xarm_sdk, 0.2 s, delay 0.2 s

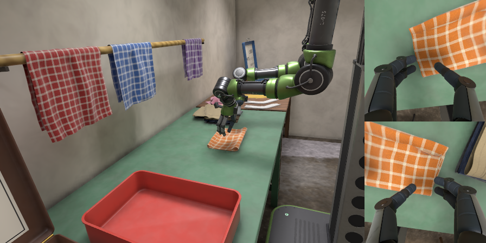R 444 -105 90, 16 -2 -99, 38 -92 9, 36, tips 0 -27 146, 12 26 147, -12 26 147. L 441 97 91, 16 3 -99, -34 -94 -9, 36, tips 0 27 146, 12 -26 147, -12 -26 147. Base. Camera 127 1087 521, 46 -82 -33, -89 -46 -10
right.set_servo_cartesian([443.9, -105.4, 89.6, 175.0, -8.1, 23.0])
right.set_gripper_position(243)
right.move_thumb(0.0, -27.3, 145.5)
right.move_index(11.5, 26.0, 146.5)
right.move_middle(-11.5, 25.7, 146.6)
left.set_servo_cartesian([440.9, 97.1, 90.6, -175.0, -8.1, -20.4])
left.set_gripper_position(244)
left.move_thumb(0.0, 27.2, 145.5)
left.move_index(11.5, -26.1, 146.8)
left.move_middle(-11.5, -26.1, 146.8)
base.move(0.0, 0.0, 0.0)

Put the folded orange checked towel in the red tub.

right.set_servo_cartesian([420.4, -103.2, 79.8, 177.5, -5.5, 9.2])
right.set_gripper_position(246)
right.move_thumb(0.0, -27.4, 145.5)
right.move_index(11.5, 26.4, 146.4)
right.move_middle(-11.5, 26.5, 146.5)
left.set_servo_cartesian([416.5, 95.5, 80.4, -177.4, -5.6, -5.8])
left.set_gripper_position(245)
left.move_thumb(0.0, 27.3, 145.5)
left.move_index(11.5, -26.2, 146.7)
left.move_middle(-11.5, -26.5, 146.8)
